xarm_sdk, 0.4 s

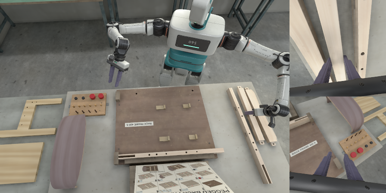R 496 -417 1058, 47 -17 -86, -34 -94 0, 43. L 340 532 831, -32 -11 -94, 33 -94 0, 40. Base. Camera 982 -70 1911, -46 -13 -88, -28 96 0
right.set_servo_cartesian([495.6, -417.0, 1058.1, -179.9, -30.1, -20.1])
right.set_gripper_position(283)
left.set_servo_cartesian([339.9, 531.8, 830.8, 179.9, 19.7, 19.1])
left.set_gripper_position(263)
base.move(0.0, 0.0, 0.0)

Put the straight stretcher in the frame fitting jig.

right.set_servo_cartesian([495.2, -417.5, 1058.2, -179.8, -30.2, -20.1])
left.set_servo_cartesian([357.9, 482.7, 897.2, 179.8, 19.8, 19.1])
left.set_gripper_position(196)
